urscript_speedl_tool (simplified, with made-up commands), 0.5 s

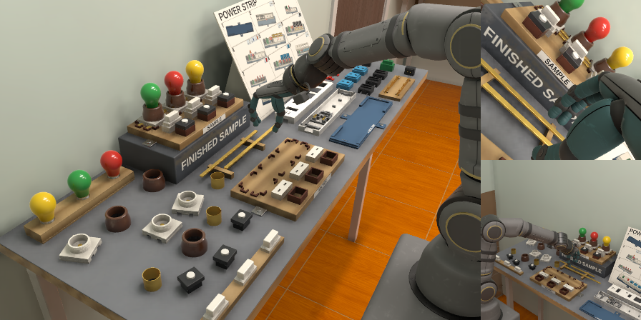R 53 477 883, -10 99 6, -84 -11 52, 33, tips 13 12 105, 20 56 106, 5 58 105. Base. Camera 578, 0 54 84, 100 0 0

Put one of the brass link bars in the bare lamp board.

speedl(in_tool([-0.017, 0.033, 0.085, -0.03, 0.00, 0.00]), a=5)
rq_move(245)
set_thumb([0.001, 0.027, -0.005])
set_index([-0.001, -0.011, -0.003])
set_middle([-0.001, -0.016, -0.005])
set_base([0.000, 0.000, 0.000])
